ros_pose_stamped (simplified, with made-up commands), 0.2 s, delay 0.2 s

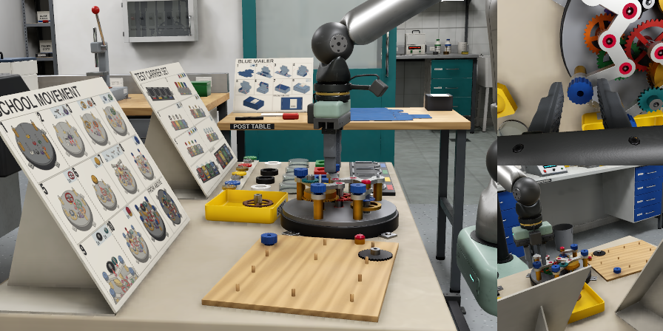R 404 112 91, 0 0 -100, 21 98 0, 34. Base. Camera 410 1383 337, 12 -97 -19, -99 -12 -2
pose: {position: {x: 0.4040, y: 0.1124, z: 0.0906}, orientation: {x: -0.108, y: -0.994, z: -0.001, w: 0.001}}
gripper: {position: 0.0342}
base: {forward: 0.0000, left: 0.0000, turn_left: 0.000}

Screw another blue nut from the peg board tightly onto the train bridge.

pose: {position: {x: 0.4037, y: 0.1123, z: 0.0909}, orientation: {x: -0.208, y: -0.978, z: -0.001, w: 0.001}}
gripper: {position: 0.0002}
base: {forward: 0.0001, left: 0.0000, turn_left: 0.000}
